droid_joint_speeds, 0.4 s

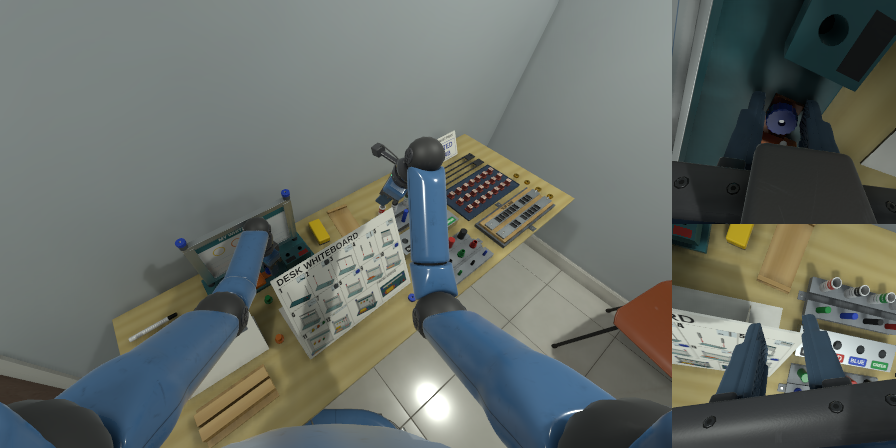R joints -4 33 97 10 -106 128, 659 -137 349, 38 20 -90, 82 -52 23, 33. L joints 1 33 43 0 -75 -41, 606 228 39, 0 1 -100, -64 -77 -1, 33. Torso joints 749. Base. Head 0 52. Camera 106 0 918, 62 0 -78, 0 -100 0

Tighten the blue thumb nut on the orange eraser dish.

[0.00, 0.00, 0.00, 0.00, 0.00, 0.00, 0.65, 0.02, 0.04, -0.07, 0.00, 0.02, 1.38, 0.82, 0.000, 0.000, 0.000, 0.000, 0.00, 0.00]
